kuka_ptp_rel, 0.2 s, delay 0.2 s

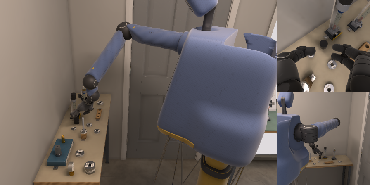R joints 95 5 -126 101 -64 -39 -74, 799 46 94, 60 -9 -79, -15 -99 0, 46, tips 0 -35 159, 15 33 160, -15 33 160. Torso joints 842. Base. Camera -164 943 913, 44 -78 -44, -86 -51 6

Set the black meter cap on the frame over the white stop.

PTP_REL {A1 -0.74, A2 -0.01, A3 -0.38, A4 -1.26, A5 1.16, A6 -0.22, A7 -1.32}
